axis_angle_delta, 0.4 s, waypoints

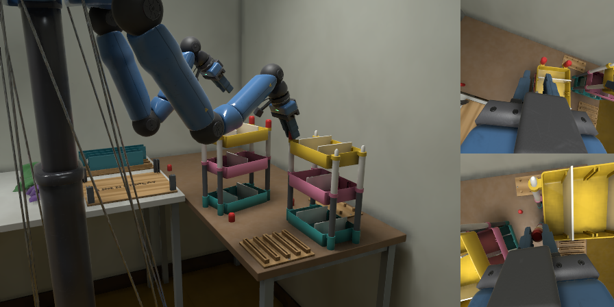R 634 -19 323, 41 3 -91, 8 -100 0, 23. L 527 294 454, 69 12 -72, 17 -99 0, 30. Base. Camera -144 -1189 636, 40 88 -27, 91 -42 -1

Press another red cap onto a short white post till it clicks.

right position: 0.0 0.0 -0.1; rotation: -0.20 0.98 0.01 0.3; gripper: 4.6
left position: 0.1 0.0 -0.1
base: 0.0 0.0 0.0
